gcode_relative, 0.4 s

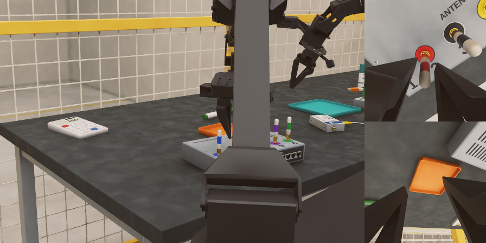R 442 -196 160, 43 17 -89, -46 89 -5, 36. L 405 73 84, -1 1 -100, -91 -41 0, 19. Camera -217 846 376, 69 -68 -26, -70 -71 2

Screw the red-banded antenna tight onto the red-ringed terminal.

T1 G91 G1 X0.0 Y0.0 Z0.0 A0.0 B0.0 C0.0 S35.5
T2 G91 G1 X0.3 Y0.2 Z-0.1 A0.0 B-0.1 C0.5 S0.0
